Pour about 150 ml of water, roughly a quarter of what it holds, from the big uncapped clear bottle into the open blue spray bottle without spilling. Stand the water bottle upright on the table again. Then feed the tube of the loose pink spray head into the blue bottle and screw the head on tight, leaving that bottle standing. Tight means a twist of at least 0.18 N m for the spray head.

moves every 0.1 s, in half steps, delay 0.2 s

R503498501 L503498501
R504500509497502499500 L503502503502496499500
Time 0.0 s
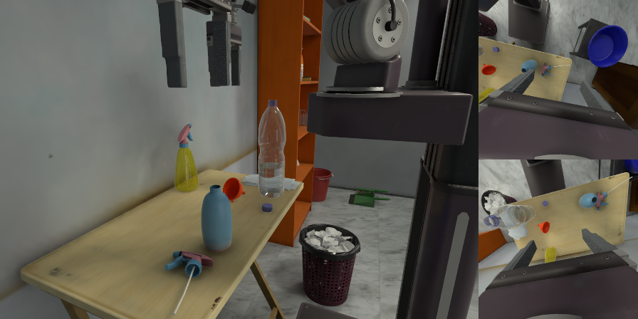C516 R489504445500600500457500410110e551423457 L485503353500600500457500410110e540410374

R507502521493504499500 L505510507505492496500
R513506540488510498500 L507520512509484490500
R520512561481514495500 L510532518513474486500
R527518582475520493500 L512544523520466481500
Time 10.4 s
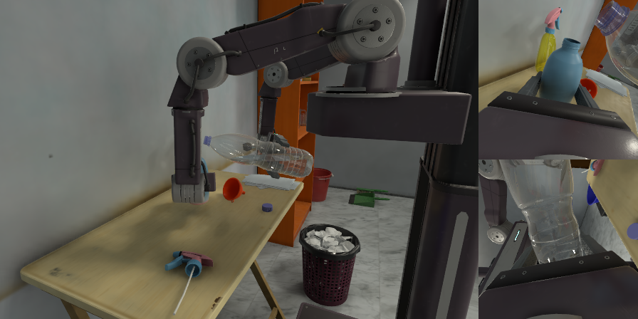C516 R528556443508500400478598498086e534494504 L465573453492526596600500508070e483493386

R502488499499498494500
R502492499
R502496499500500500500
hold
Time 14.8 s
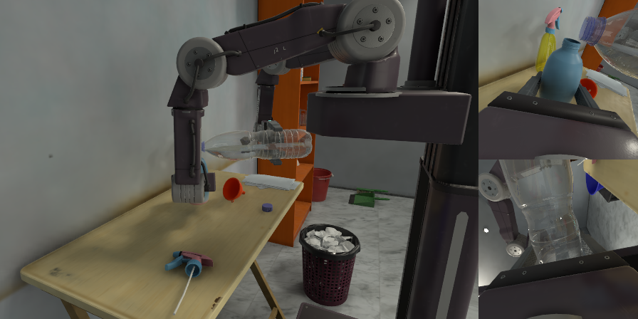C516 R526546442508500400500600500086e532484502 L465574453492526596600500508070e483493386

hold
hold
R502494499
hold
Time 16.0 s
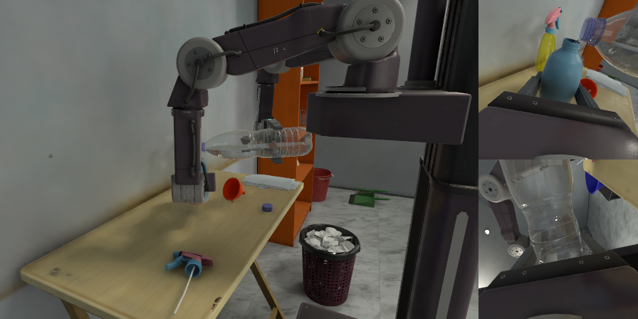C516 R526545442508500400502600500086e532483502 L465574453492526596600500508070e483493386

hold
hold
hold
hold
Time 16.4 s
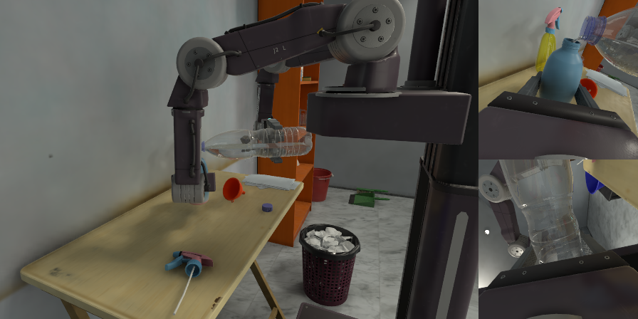C516 R526545442508500400503600500086e532483502 L465574453492526596600500508070e483493386

hold
hold
R502496499
hold
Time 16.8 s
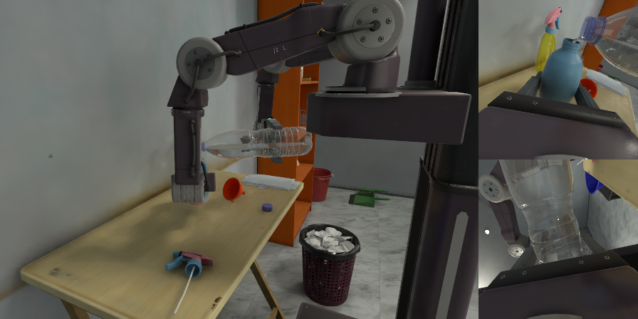C516 R526545442508500400502600500086e532483502 L465574453492526596600500508070e483493386

hold
R502496499
hold
hold
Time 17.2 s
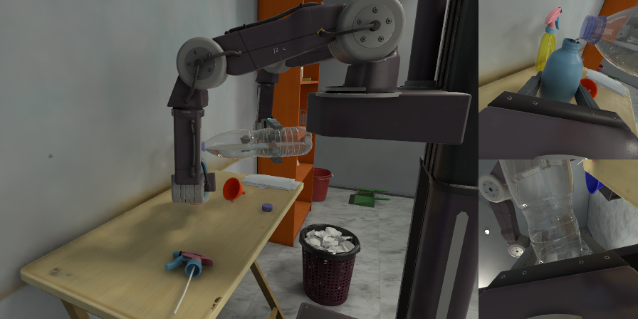C516 R525545442508500400502600500086e532483502 L465574453492526596600500508070e483493386

R502496499500500500500
hold
hold
R503496501
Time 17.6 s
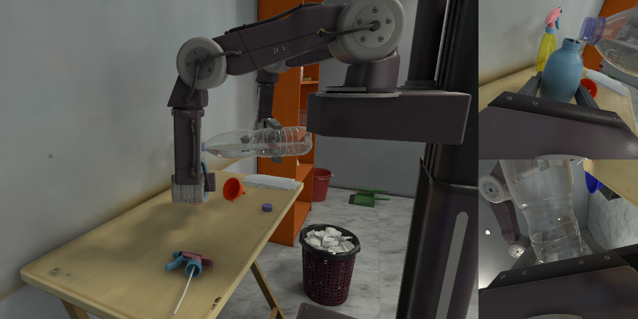C516 R525545442508500400504600500086e532483502 L465574453492526596600500508070e483493386

hold
hold
R502496499
hold
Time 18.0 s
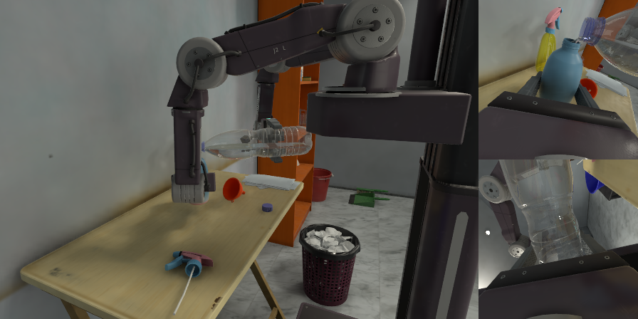C516 R525545442508500400504600500086e532483502 L465574453492526596600500508070e483493386

hold
hold
hold
hold
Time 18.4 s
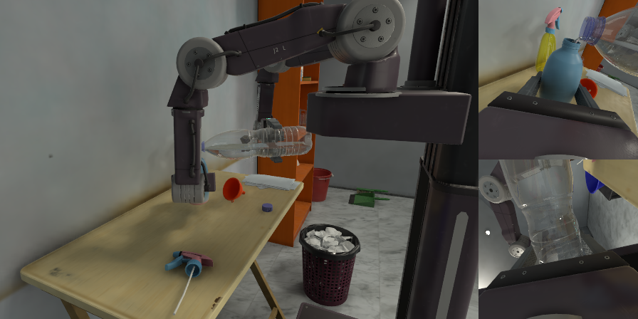C516 R525545442508500400503600500086e532483502 L465574453492526596600500508070e483493386

hold
R504496498
R502494499
hold
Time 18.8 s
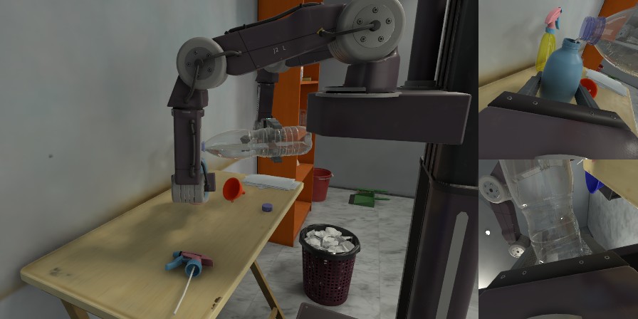C516 R526545442508500400503600500086e532483502 L465574453492526596600500508070e483493386

hold
hold
hold
hold
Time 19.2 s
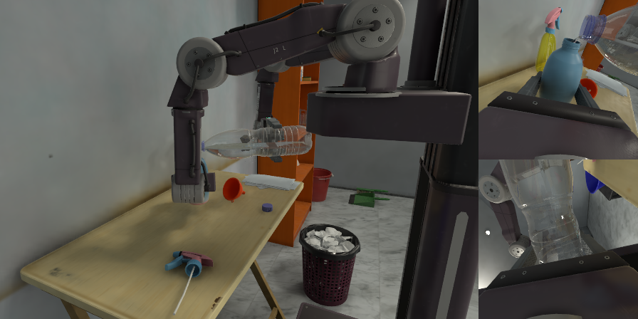C516 R525544442508500400503600500086e532482502 L465574453492526596600500508070e483493386

hold
R504496498500500500500
hold
R502496499
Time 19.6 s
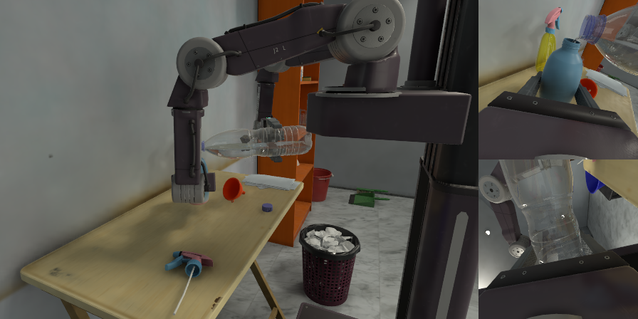C516 R525544442508500400504600500086e532482502 L465574453492526596600500508070e483493386

hold
hold
R503496501
hold
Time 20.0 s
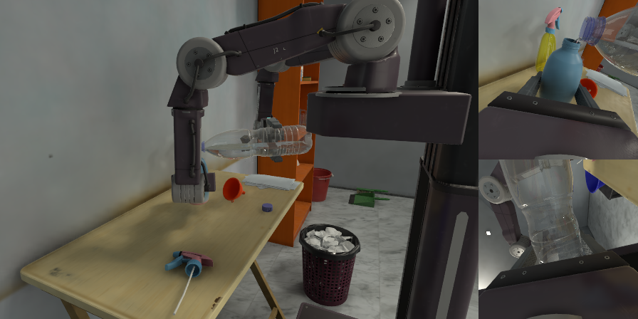C516 R525544442508500400504600500086e532482502 L465574453492526596600500508070e483493386

hold
hold
hold
hold
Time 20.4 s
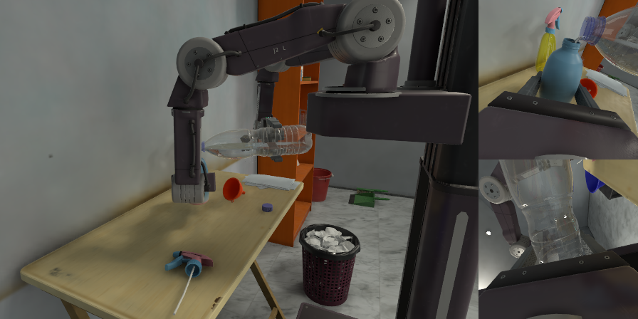C516 R525544442508500400505600500086e532482502 L465574453492526596600500508070e483493386

hold
hold
hold
R502496499
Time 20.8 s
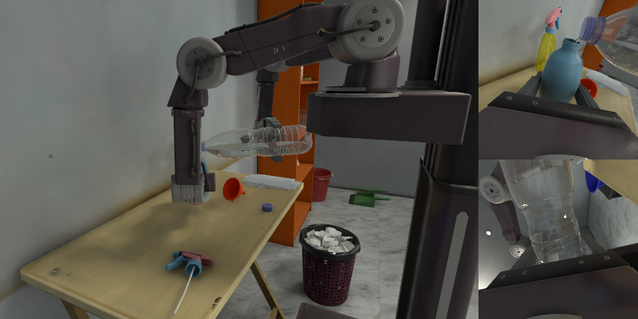C516 R525544442508500400504600500086e532482502 L465574453492526596600500508070e483493386

hold
hold
hold
hold
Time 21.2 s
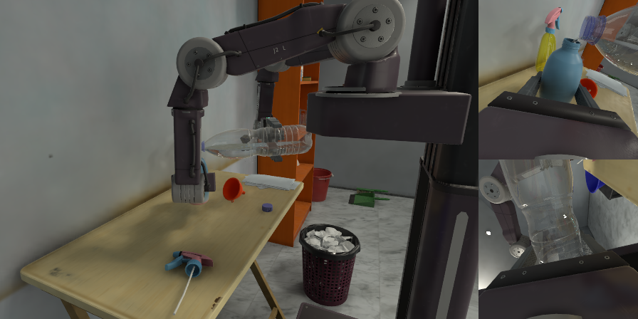C516 R525544442508500400504600500086e532482502 L465574453492526596600500508070e483493386

hold
R502496499
hold
hold
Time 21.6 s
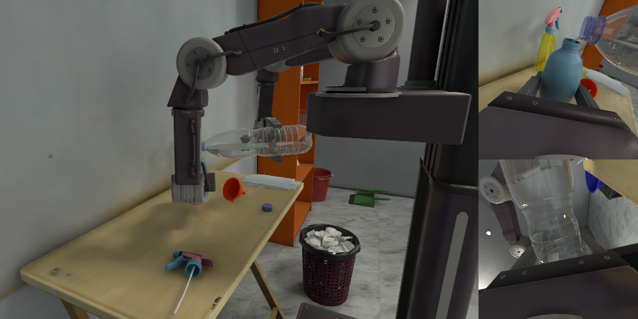C516 R525544442508500400504600500086e532482502 L465574453492526596600500508070e483493386

hold
hold
hold
hold
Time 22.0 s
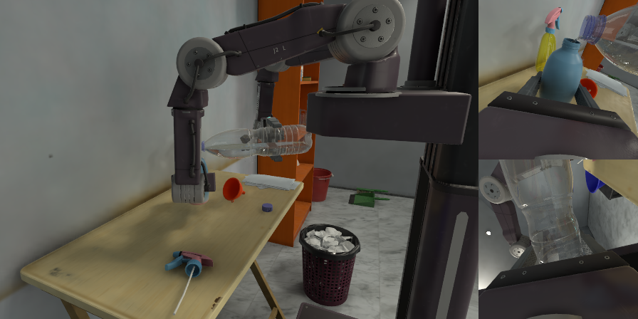C516 R525544442508500400504600500086e532482502 L465574453492526596600500508070e483493386

hold
hold
hold
hold
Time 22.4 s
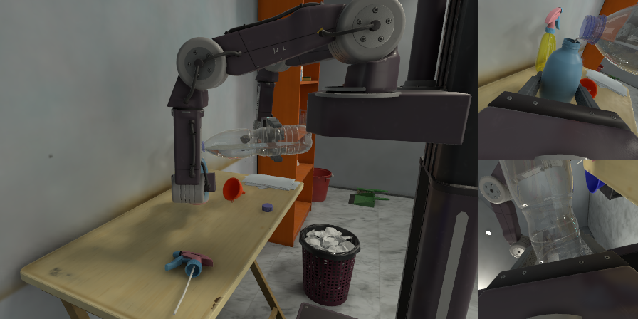C516 R525544442508500400504600500086e532482502 L465574453492526596600500508070e483493386

hold
hold
R502494499
R502494499501500502500
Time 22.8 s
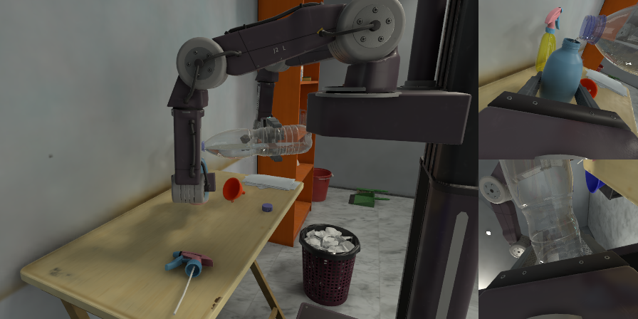C516 R525544442508500400504600500086e532482502 L465574453492526596600500508070e483493386

hold
hold
R503498501
R503506501500500504500
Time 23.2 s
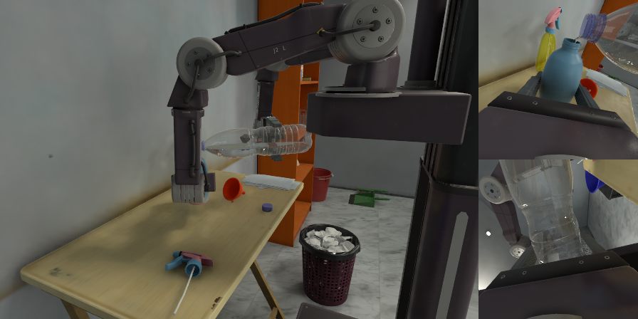C516 R525544442508500400505600500086e532481502 L465574453492526596600500508070e483493386

R504514498498500512500
R504526498499500518500
R502538499499500522500
R503544501498500525500
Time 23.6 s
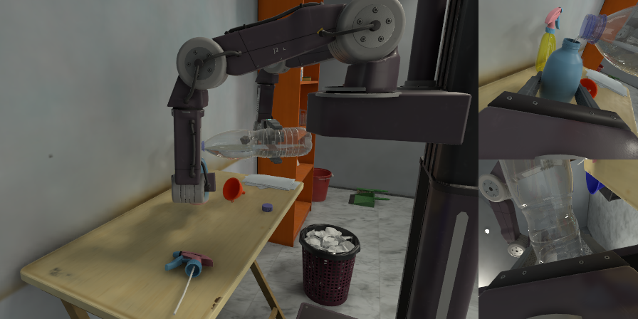C516 R525547442508500400498600500086e532485502 L465574453492526596600500508070e483493386

R504542498498500527500
R504532498501502522500
R504520498501500513500
R502510499
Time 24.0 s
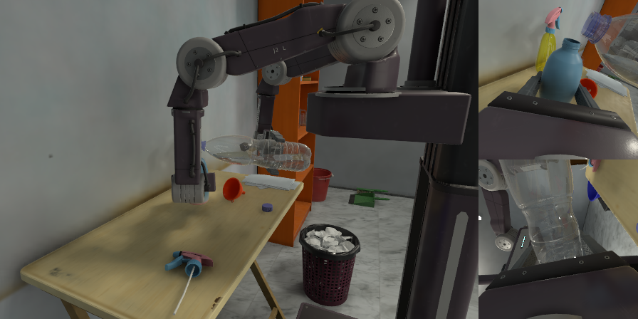C516 R526556442508499400481598498086e533495502 L465574453492526596600500508070e483493386

R502502499
hold
hold
hold
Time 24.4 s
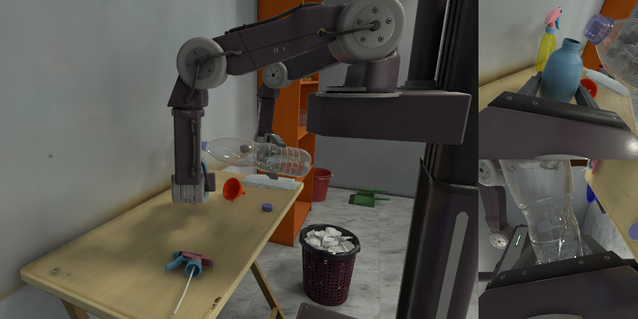C516 R526558442509500400479598498086e533496501 L465574453492526596600500508070e483493386

hold
hold
hold
R503500501500500504500
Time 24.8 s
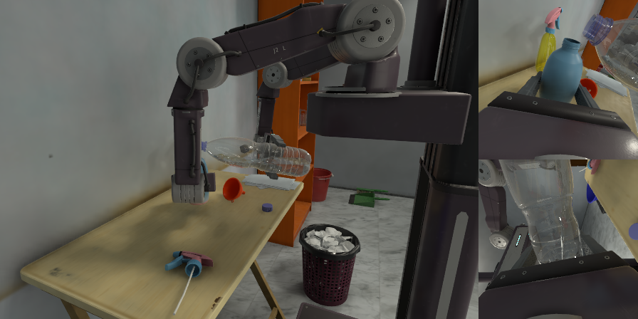C516 R526558442509500400479598498086e533496501 L465574453492526596600500508070e483493386

R504502500500500511500
R504508500499500518500
R506512499499500522500 L501498497
R504514498497500529500 L499498492500498500500
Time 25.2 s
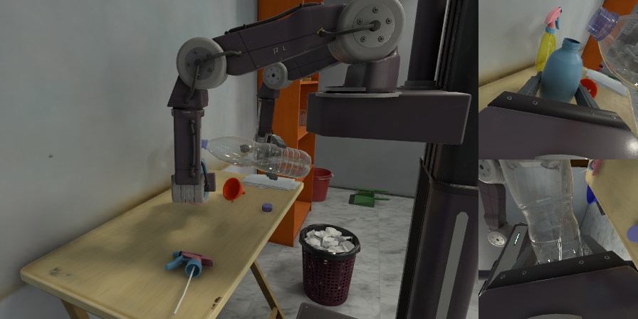C516 R526559442509500400472596498086e534497501 L465574453492526596600500508070e483493386

R502514499497502534500 L495500483500494500500
R498512501498502536500 L488500468500490500500
R494506507499502533500 L482500453500488500500
R485498520502506530500 L476502439500484500500
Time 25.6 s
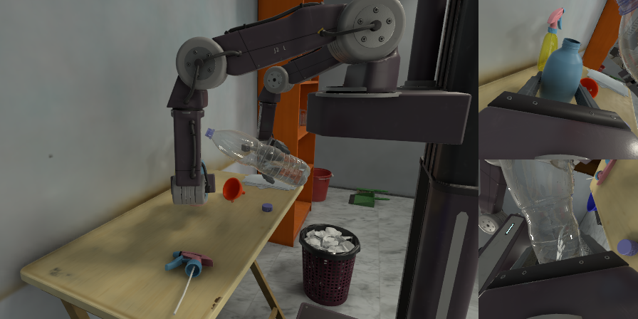C516 R526563442508500400446584496086e535501501 L463574448487526596599500513070e482493383

R478490534505512526500 L472504429500482500500
R468482553510520522500 L471504428500480500500
R461476567511526519500 L469502428501480502500
R457472573512528517500 L471504428500480500500
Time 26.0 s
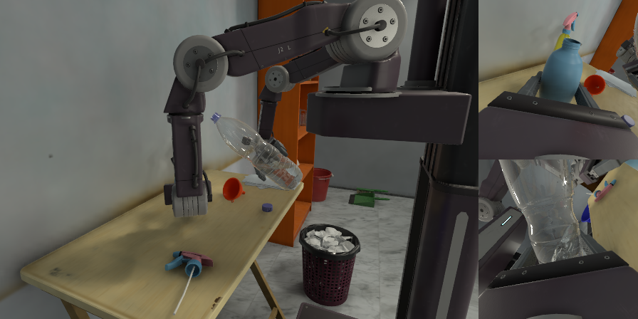C516 R521561449499505400432573504086e537497506 L457575435476526594597500525070e483494372

R457474573513530516500 L472508429500480500500
R455476572513530516500 L476514440500482500500
R456478569511530515500 L482520453498486501500
R457482567511532515500 L489522470498492501500
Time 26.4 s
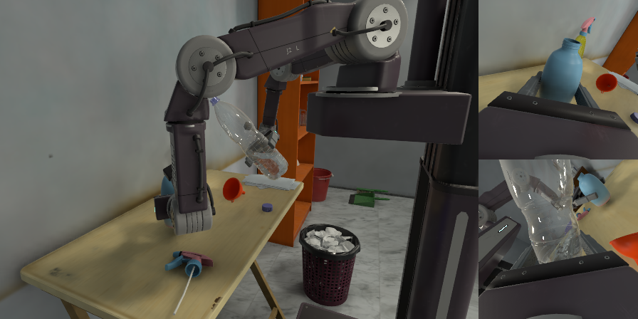C516 R511557465476512404427563526086e543488515 L451577420463525590593500538070e486497362

R456484565513532516500 L493522483500496500500
R456488560513530516500 L498516494
R458490555513530516500 L501508497
R459494551512532517500 L502502499498498501500
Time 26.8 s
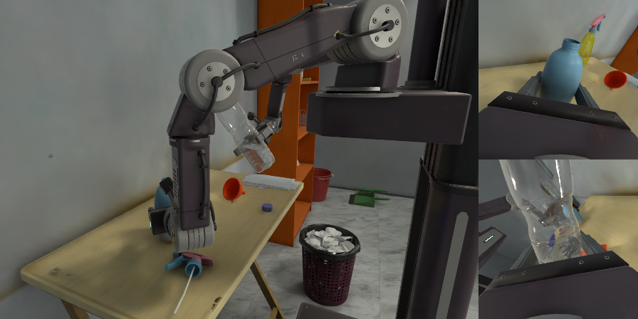C516 R501554478453516413428550548086e548483520 L449582416460526588591500541070e488502359

R458496549513532514500
R460498543513532514500
R459502542513532516500 L502498499
R462506538512530517500
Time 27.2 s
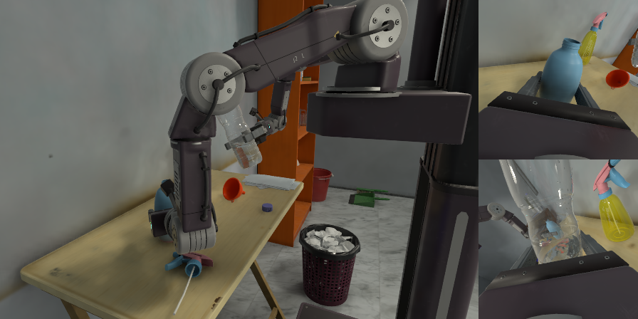C516 R492553489433517428436536568086e550481522 L449583416459526588591500542070e488502359

R462508534512530517500
R463510529513532516500
R464514527513532514500
R464518522511530515500
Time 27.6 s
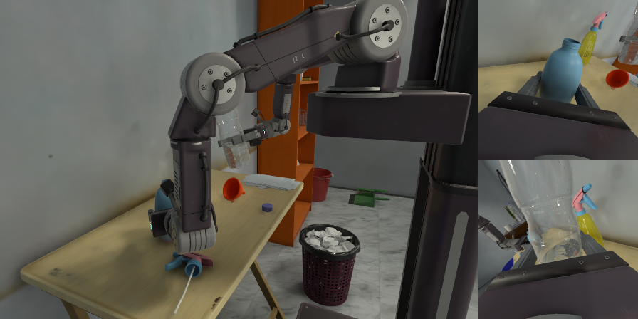C516 R483556497416513447450521584086e549485521 L449583416459526588591500542070e488502359

R464520518512530517500
R467524514513530516500
R470530511513530514500
R476538506509526511500
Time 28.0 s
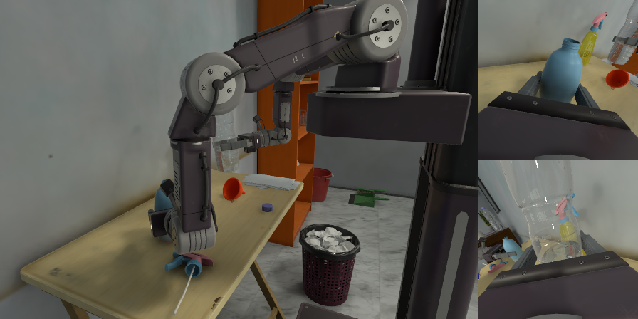C516 R475560501406506468468507594086e545493517 L449583416459526588591500542070e488502359

R482542503507518510500
R489540500505512507500
R497536497
R501524497
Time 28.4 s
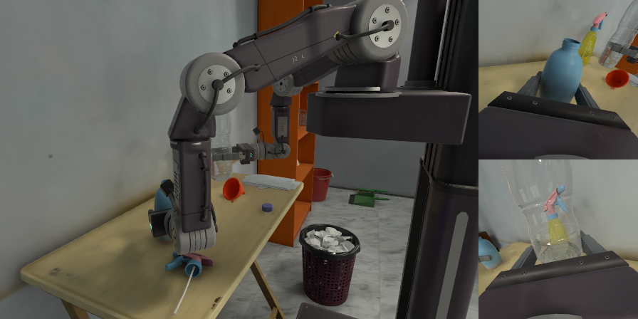C516 R470569503402500482482500598086e543506510 L449583416459526588591500542070e488502359

R501512497
hold
hold
hold
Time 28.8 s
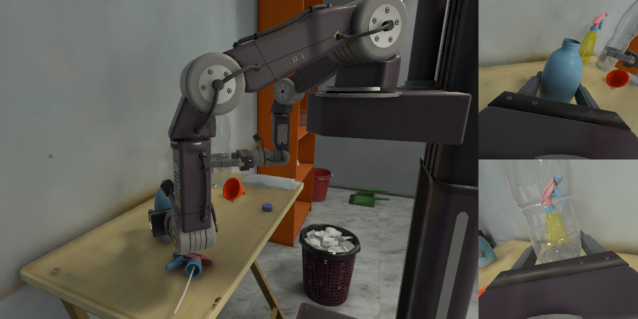C516 R470573503402500483483500598086e544510508 L449583416459526588591500542070e488502359

R502498499498500501523 L502498499500500500534
hold
hold
hold
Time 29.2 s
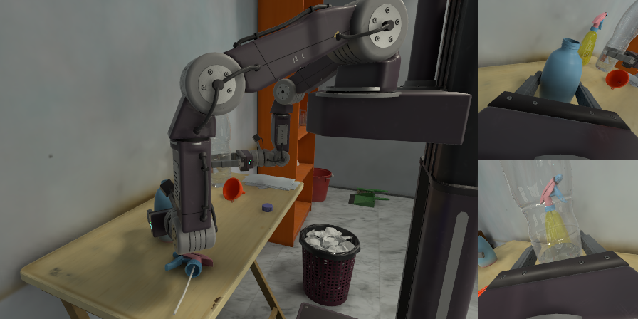C516 R470573503402500483483500598109e544510508 L449583416459526588591500542104e488502359

R502500499
hold
R509500501 L504496494
R523498503 L510492483
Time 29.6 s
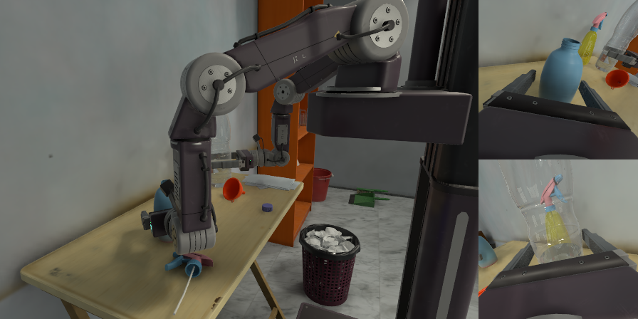C516 R470573503402500483483501598109e544511508 L449583416459526588591500542104e488502359

R544498507 L520486465
R570498511 L529480446500504500500
R587496504502498499500 L533476436498512501500
R593490488502496499500 L536472432494520501500
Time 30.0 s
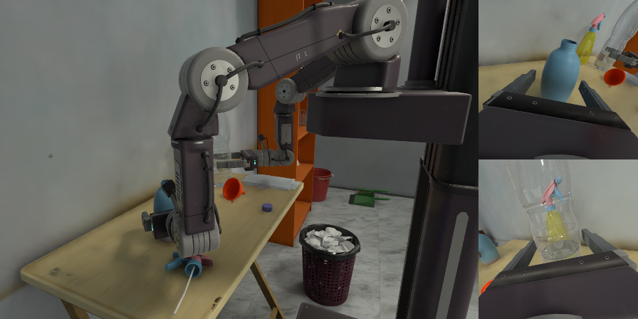C516 R479573504401500483483501599109e549510513 L453580409460526588591500541104e489500353

R586484461501492497500 L534470437490532502500
R569478433502488495500 L530472448486544504500
R549476407503484492500 L527476456482554503500
R532474388503480492500 L525476461480558504500
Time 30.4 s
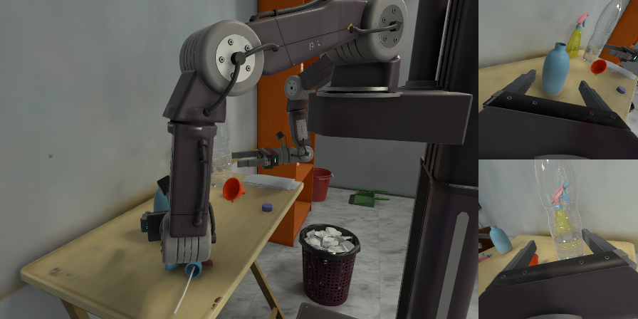C516 R496571497402503479479499598109e556506521 L460575396479532592598504521104e492493344

R519478377503478492500 L524478466481558506500
R506482373503478492500 L522480466482558510500
R492486375503478492500 L523482468484558509500
R479492376503478492500 L523482468485558511500
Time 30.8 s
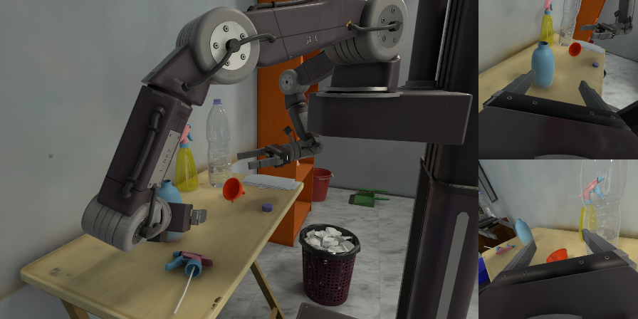C516 R500566472406511467466499594109e546502515 L464570388515544588597509479104e490491347

R466500380503480492500 L522484471486558513500
R453506387503480492500 L521486473486558513500
R441512395504482494500 L521488473487558514500
R432518403504482494500 L520488476489560516500
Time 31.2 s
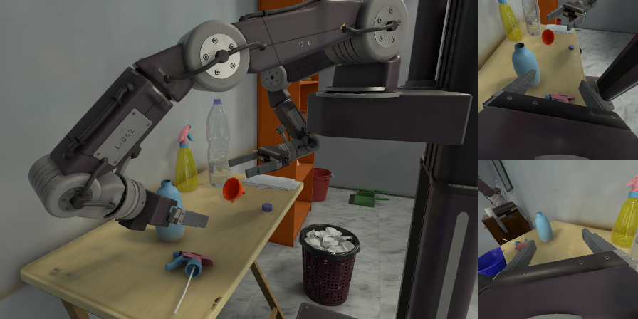C516 R493566447413518453452499588109e527497488 L468568381544556571580512441104e488494353

R425524412504484494500 L518490477489560516500
R417530423503484492500 L517492479489558516500
R417530434503486492500 L514494481492558517500
R422528446502490495500 L512494482494558516500
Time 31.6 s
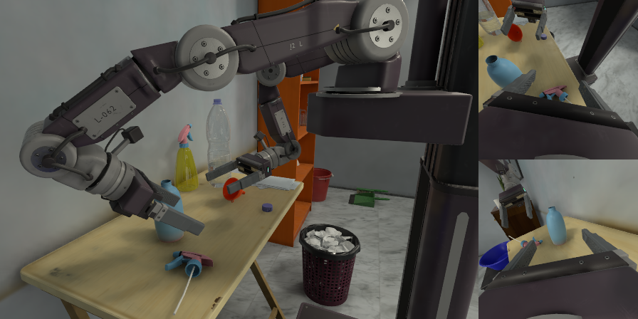C516 R477572427421522443442499581109e522494467 L471566376561566543547514413104e484491361

R439522461503492497500 L513496484494558516500
R459516476503494497500 L512498486496558517500
R476508491 L509500490497558519500
R490504498 L507500491499558518500
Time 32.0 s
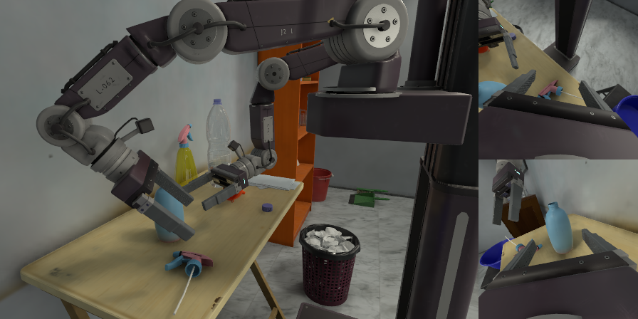C516 R463577418426525438436500577109e523497461 L473566372565575514505514401104e482479370

L506502493498558516500
L505504496500556515500
L504506498503556516500
L503508501503558516500
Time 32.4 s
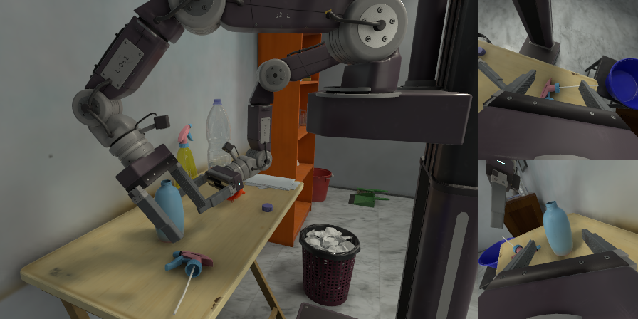C516 R462577417426526438436500577109e523497460 L474567371555583488462512408104e483467379

L502510504505558515500
L501510508506558513500
L500512511506556513500
L499514513506556513500
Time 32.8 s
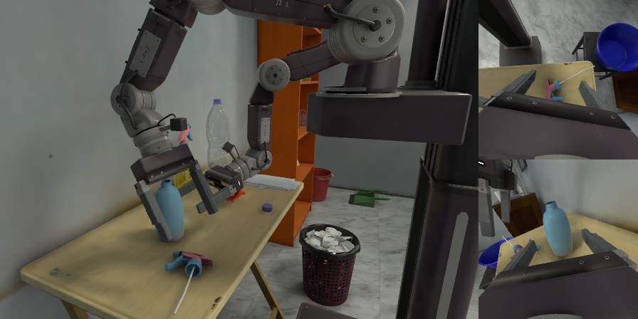C516 R462577417426526438436500577109e523497460 L474570371537588471426508433104e486457387

R503498501 L498514516507558512500
L499516518508558509500
L500516520508554509500
L502516519508548508500
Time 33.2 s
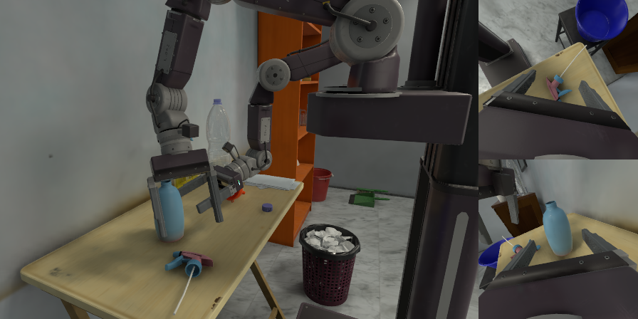C516 R462577417426526438436500577109e523497460 L473574374515592464405504470104e489452393

L501512517505536507500
L501508513503524503500
L502504506503514501500
L503500501
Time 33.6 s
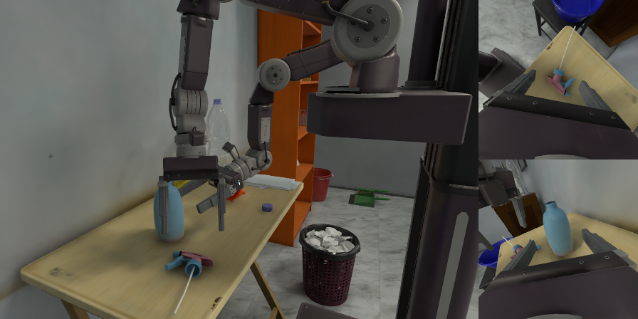C516 R462577417426526438436500577109e523497460 L473577378501594466400500498104e490451397

hold
hold
hold
R496500495 L502504499500500500493
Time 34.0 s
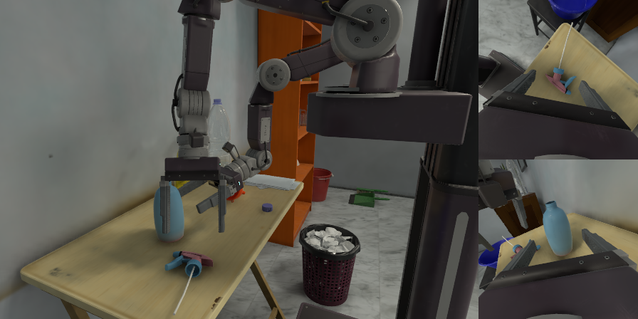C516 R462577417426526438436500577109e523497460 L473577378500594467400500500104e490451396

R489502490 L503514497
R478506479 L502526490
R468510470 L503534486501500502493
R461514465 L502544484
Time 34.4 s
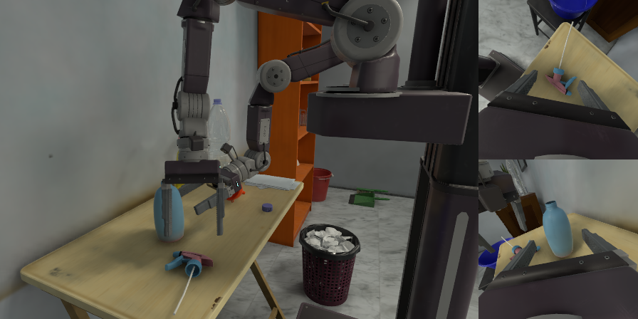C516 R459578415426526438436500577109e524499458 L473580377501594466400501500097e488454396

R458514464 L501550482500500500493
R464512468 L501550482
R472508475 L502542484499500503493
R482506484 L502532488
